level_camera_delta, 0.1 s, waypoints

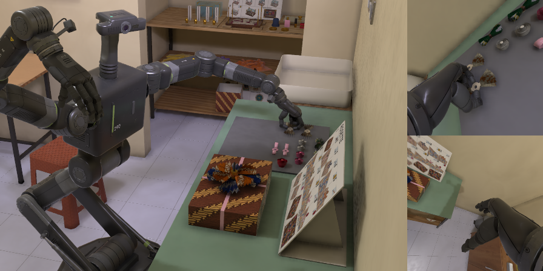R -290 495 1119, 0 100 0, 87 0 -49, 96, tips 15 -12 123, 21 106 124, 4 106 125, -13 107 122, -28 104 102. L 389 971 1988, 0 100 0, -97 0 25, 10, tips 18 -29 106, 18 -64 108, 7 -44 69, -10 -40 62, -21 -39 56. Base. Camera 977, 1 45 89, 100 -1 0

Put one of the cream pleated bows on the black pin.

R500500499500500500500 L499472497500499500490t500496498i500505498m500500497r500500499l500500499 B500500500
